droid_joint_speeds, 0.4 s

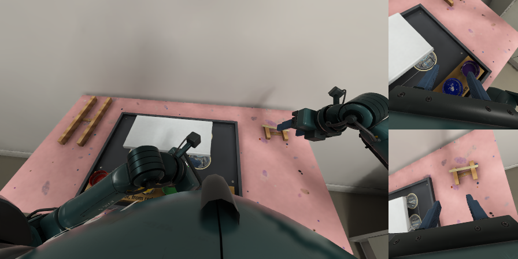R joints 24 50 -23 115 -127 79 41, 486 -263 136, 46 21 -86, -2 -97 -25, 58. L joints 12 25 -47 136 -154 83 6, 319 6 104, 34 -52 -78, -83 -55 0, 64. Torso joints 476. Base. Head 6 50. Camera 106 8 554, 64 7 -77, 11 -99 0

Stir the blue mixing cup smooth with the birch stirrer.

[0.26, -0.31, 0.03, -0.59, 0.16, 0.32, 0.59, 0.77, -0.14, 0.47, 0.80, 0.09, 0.37, -0.06, 0.19, 0.42, 0.001, 0.000, 0.000, 0.000, 0.00, 0.00]
